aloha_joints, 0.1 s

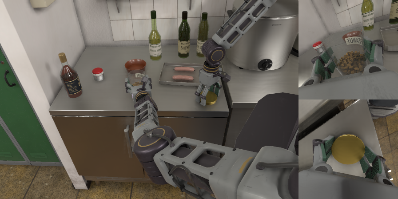R joints -58 127 21 115 91 -43 -117, 452 -339 13, 0 1 -100, 23 97 1, 84. L joints 58 -5 -92 39 96 18 153, 764 -219 52, 74 -66 -14, -66 -75 -1, 83. Torso joints 357. Camera 135 457 703, 49 -59 -64, -80 -60 -7
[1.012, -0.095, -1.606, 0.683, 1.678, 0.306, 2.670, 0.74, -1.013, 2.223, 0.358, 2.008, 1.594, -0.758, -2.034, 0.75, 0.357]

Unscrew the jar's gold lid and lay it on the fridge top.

[1.012, -0.095, -1.607, 0.682, 1.677, 0.304, 2.674, 0.53, -1.027, 2.236, 0.364, 1.998, 1.601, -0.761, -2.034, 0.52, 0.357]
